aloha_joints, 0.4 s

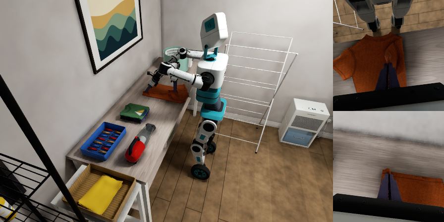R joints 94 -3 -117 67 69 -58 83, 633 42 51, 56 0 -83, 1 -100 0, 3. L joints 107 10 -109 108 102 -70 93, 355 -7 89, 0 0 -100, -1 100 0, 4. Torso joints 400. Base. Camera -136 1512 1111, 28 -73 -62, -94 -35 0
[1.866, 0.175, -1.909, 1.877, 1.774, -1.221, 1.628, 0.03, 1.644, -0.056, -2.038, 1.166, 1.198, -1.007, 1.447, 0.03, 0.400, 0.000, 0.000, 0.000]

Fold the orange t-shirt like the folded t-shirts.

[1.809, 0.087, -1.927, 1.797, 1.737, -1.197, 1.650, 0.00, 1.636, -0.034, -2.046, 1.187, 1.180, -0.995, 1.457, 0.04, 0.400, 0.000, 0.000, 0.000]
